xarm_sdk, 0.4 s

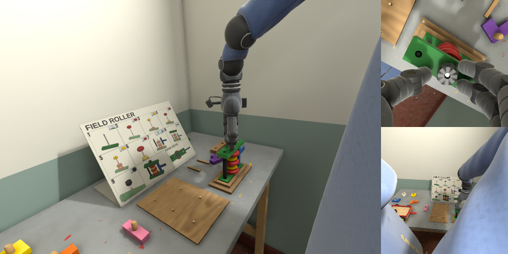R 535 314 157, 0 -1 -100, 99 11 0, 35, tips 0 -29 176, 15 28 178, -15 29 178. Base. Camera -71 275 423, 90 28 -32, 28 -96 -7
arm.set_servo_cartesian([535.4, 314.2, 156.9, -179.8, 0.3, 96.4])
arm.set_gripper_position(198)
arm.move_thumb(0.0, -29.5, 176.5)
arm.move_index(15.2, 28.3, 178.2)
arm.move_middle(-15.2, 28.8, 178.2)
base.move(0.0, 0.0, 0.0)

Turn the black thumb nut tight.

arm.set_servo_cartesian([536.4, 314.2, 156.8, -179.8, 0.3, 96.4])
arm.set_gripper_position(168)
arm.move_thumb(0.0, -26.0, 176.5)
arm.move_index(15.2, 24.3, 178.2)
arm.move_middle(-15.2, 24.8, 178.2)
base.move(-0.1, -0.1, 0.0)
